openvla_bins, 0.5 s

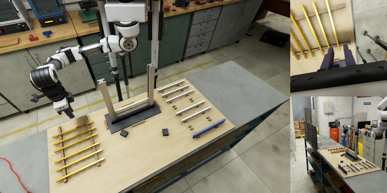R -349 78 674, 3 66 76, -45 -67 59, 26. Base. Camera 695, -2 -66 -75

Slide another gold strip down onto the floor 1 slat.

104 161 136 128 128 128 60 128 128 128
